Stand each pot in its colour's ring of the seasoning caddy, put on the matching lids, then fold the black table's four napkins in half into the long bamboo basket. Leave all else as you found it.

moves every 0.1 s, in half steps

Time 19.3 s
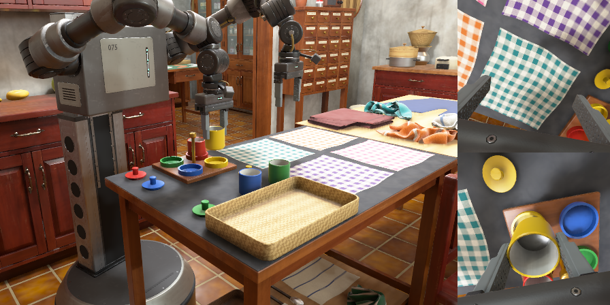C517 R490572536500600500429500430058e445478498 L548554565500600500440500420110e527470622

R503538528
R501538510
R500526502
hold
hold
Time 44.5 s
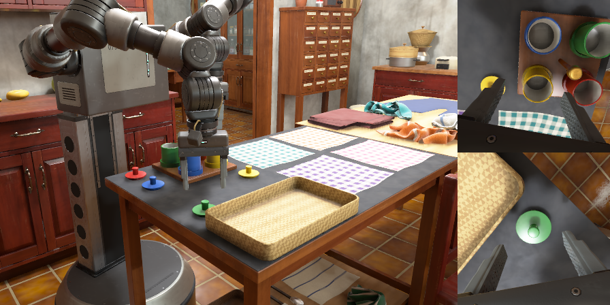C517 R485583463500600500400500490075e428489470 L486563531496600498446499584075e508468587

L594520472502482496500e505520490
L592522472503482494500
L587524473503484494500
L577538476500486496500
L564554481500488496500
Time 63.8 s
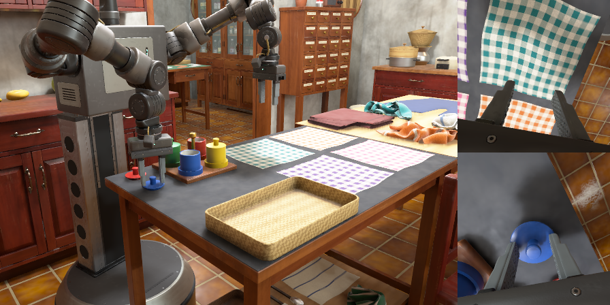C517 R447596503500600500408500461041e418492462 L534557586500600500434500575051e529468644

hold
hold
hold
hold
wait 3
R500494500
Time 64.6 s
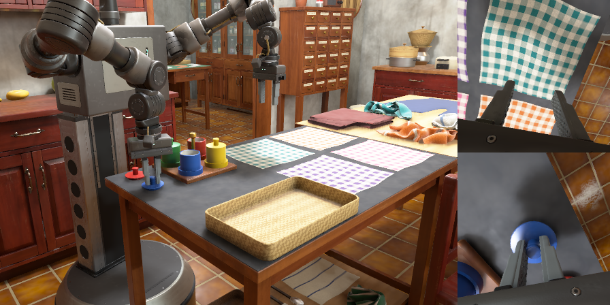C517 R447596503500600500408500461017e418492462 L534557586500600500434500575051e529468644

R500484500
R500466500
R500448502
R502430502
R502418502
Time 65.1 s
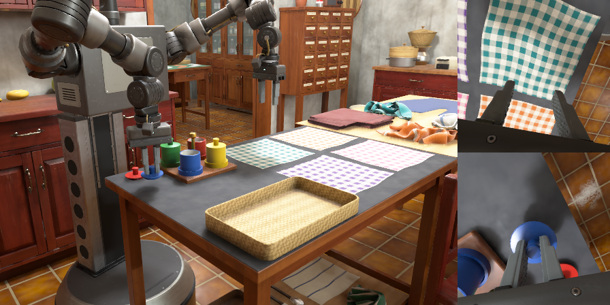C517 R447587503500600500408500461017e415484462 L534557586500600500434500575051e529468644

R506412505e474432513
R513414509e481430522
R532428524
R550446538
R567468550
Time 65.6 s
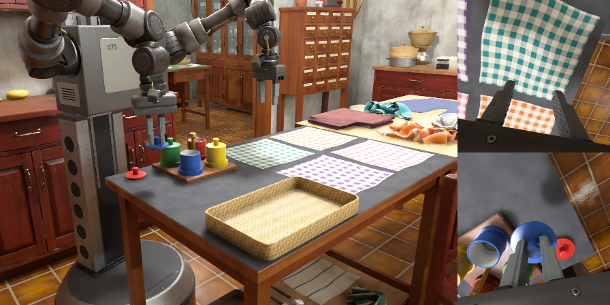C517 R451569506500600500408500461017e414470469 L534557586500600500434500575051e529468644

R573484554
R572494556
R567496552
R552512540e548508541
R535528526e537518526
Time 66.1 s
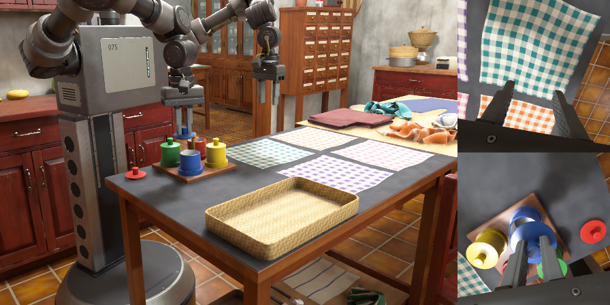C517 R468565519500600500408499461017e429469482 L534557586500600500434500575051e529468644

R517532512e523520511
R506524503
hold
R498504502
hold
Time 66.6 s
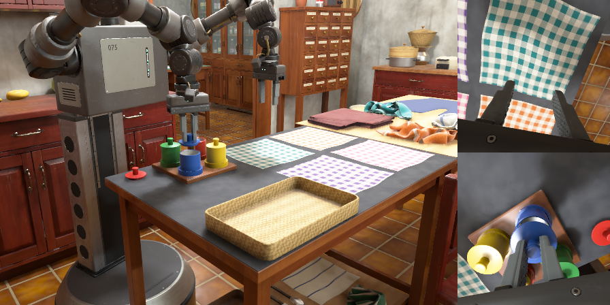C517 R471571522500600500408500461017e432473483 L534557586500600500434500575051e529468644

hold
hold
R500504498
R498510498
R498516498502498500500
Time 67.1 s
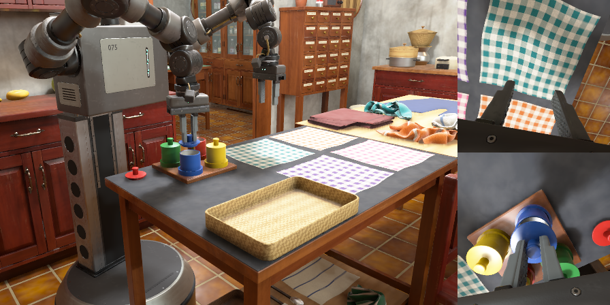C517 R471572522500600500408500461017e433474483 L534557586500600500434500575051e529468644

R500518500
R500518500
R500518500
R500518500
R500518500
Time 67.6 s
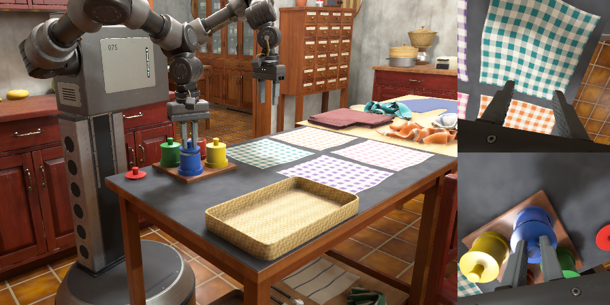C517 R471577522500600501408500460017e434477482 L534557586500600500434500575051e529468644

R500516500
R500514500
R500508500
hold
hold
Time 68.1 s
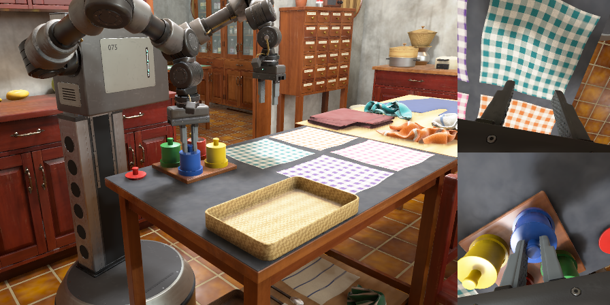C517 R471579522500600501408500460017e435479482 L534557586500600500434500575051e529468644

hold
R500504500500500500524
hold
hold
hold
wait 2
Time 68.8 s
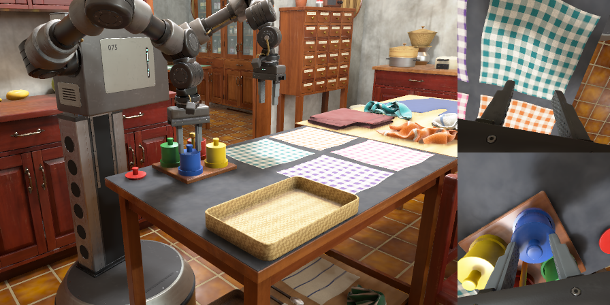C517 R471580522500600501408500460041e435479482 L534557586500600500434500575051e529468644

hold
hold
R498494500
R498484500
R500464500
R496450500
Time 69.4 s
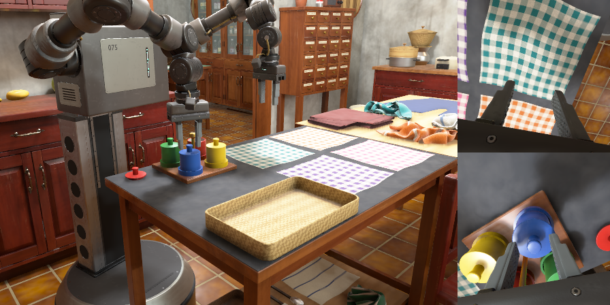C517 R471577522500600501408500460041e434477482 L534557586500600500434500575051e529468644

R476446497502498502500
R452456499506492503500
R428474498508488505500
R412494496510486505500e450490460
R406504496510486505500
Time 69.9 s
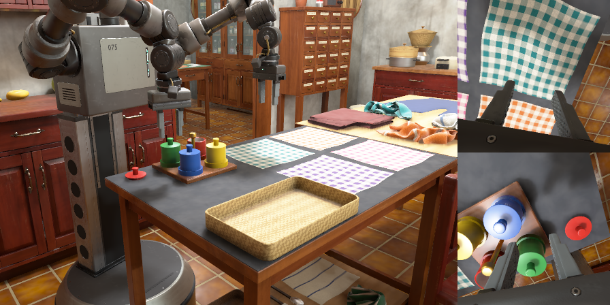C517 R456568521497600506412500453041e424470476 L534557586500600500434500575051e529468644

R406506498510486505500
R405508500511484507500
R409514500511484507500
R421536501507488507500
R439554505504494504500
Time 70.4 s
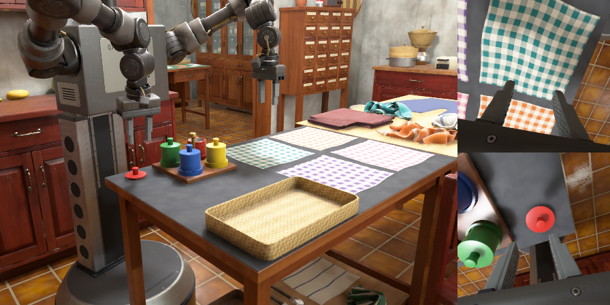C517 R434573521491599512418500443041e413474465 L534557586500600500434500575051e529468644

R463562510502498502500e519548488
R483558510e525546493
R493542507e522534498
R496526504
R498512502
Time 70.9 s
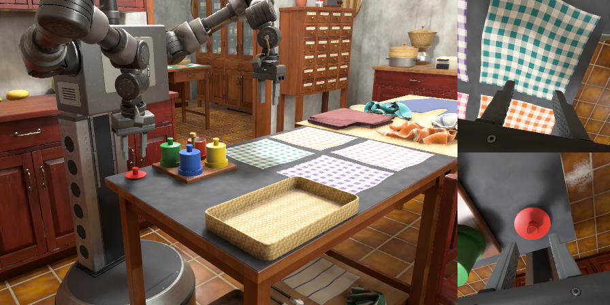C517 R430584522491599513418500442041e418484464 L534557586500600500434500575051e529468644

hold
hold
hold
R500506500
R500514500
R500528500
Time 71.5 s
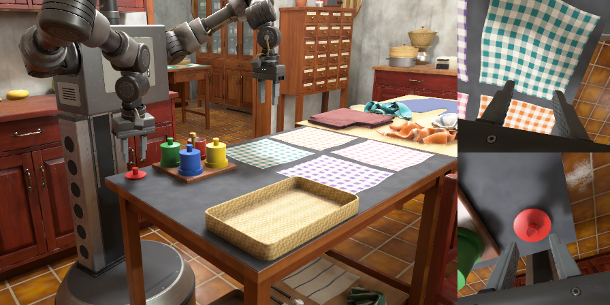C517 R430586522491599513418500442041e418486464 L534557586500600500434500575051e529468644

R500536500
R500542502
R498540502
R498532500
R500520500
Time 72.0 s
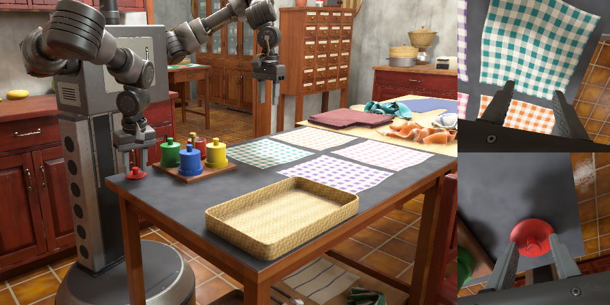C517 R430596522491599513418500442041e421496463 L534557586500600500434500575051e529468644

R500510500
hold
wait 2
R500500500500500500460
hold
hold
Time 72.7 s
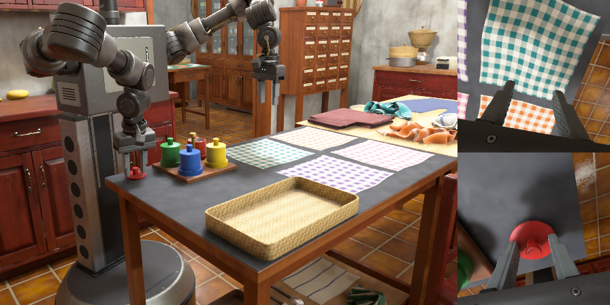C517 R430596522491599513418500442032e422497463 L534557586500600500434500575051e529468644

hold
hold
hold
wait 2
R500492500
R500480500
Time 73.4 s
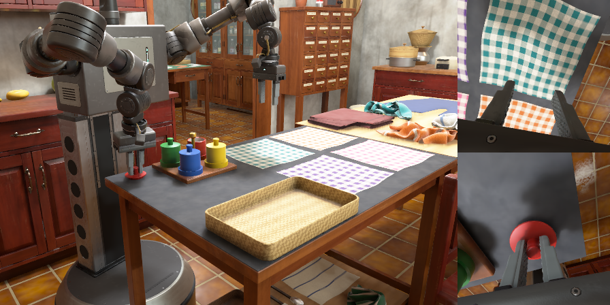C517 R430595522491599513418500442017e422497463 L534557586500600500434500575051e529468644

R502460498e489454505
R502442498
R502424498
R504412500
R513408505500500500500
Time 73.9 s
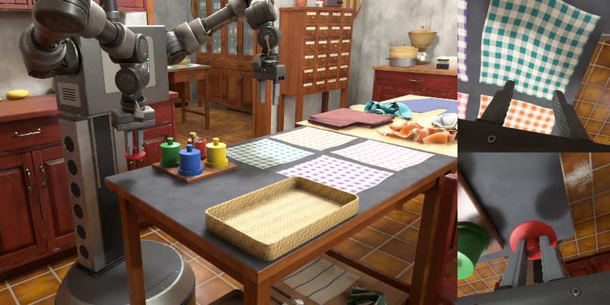C517 R431578522491599513418500442017e416481464 L534557586500600500434500575051e529468644

R525414515e481422526
R545430531
R563448545
R572466556
R576476559
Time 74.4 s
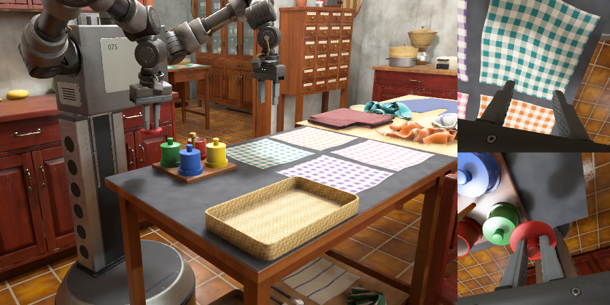C517 R445564532491599513418500442017e419468474 L534557586500600500434500575051e529468644

R576488561e562490563
R574496562
R573500564
R575502565
R576502563
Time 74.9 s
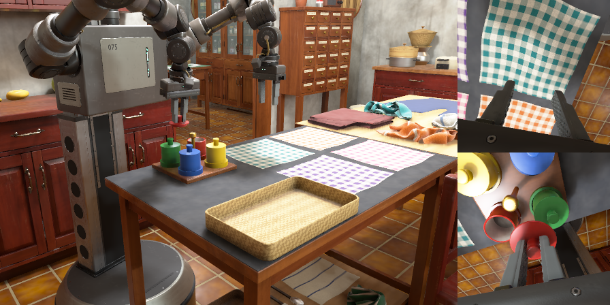C517 R463563548490599513418499442017e435468490 L534557586500600500434500575051e529468644

R572506560
R553522546
R533538528
R515538512
R504528502
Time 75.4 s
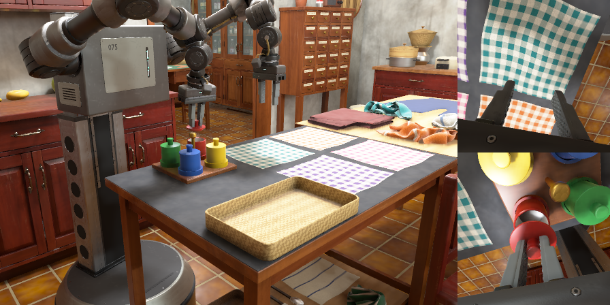C517 R473569557490599513418500442017e445474502 L534557586500600500434500575051e529468644

hold
R498504500
hold
hold
hold
R500504498
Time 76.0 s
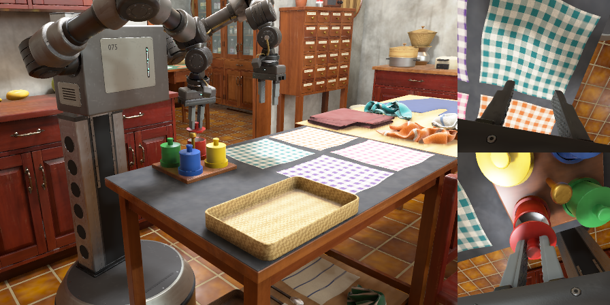C517 R473571557491599513418500442017e446475502 L534557586500600500434500575051e529468644

R500510498
R500514500
R500516500
R500516500
R500516498
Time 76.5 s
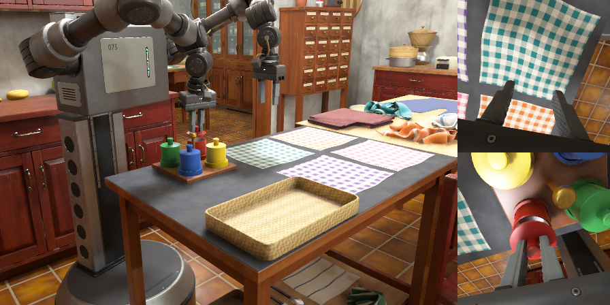C517 R473574557491599513418500442017e447477502 L534557586500600500434500575051e529468644

R500516500
R500516500
R500516500
R500516500
R500514500
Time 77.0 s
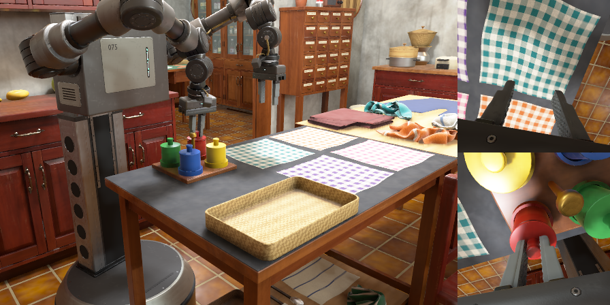C517 R473578556491599513418500442017e448480502 L534557586500600500434500575051e529468644

R500512500
hold
hold
hold
R500506500500500500524
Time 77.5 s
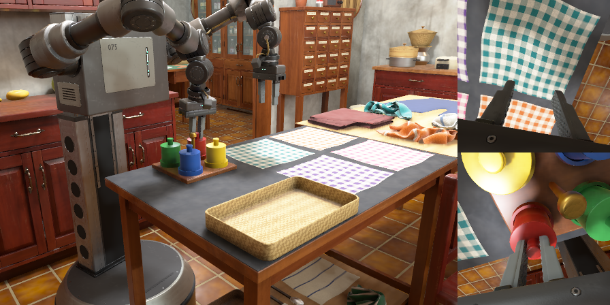C517 R473579556491599513418500442017e448481502 L534557586500600500434500575051e529468644

hold
hold
hold
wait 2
R500496500
R500486500
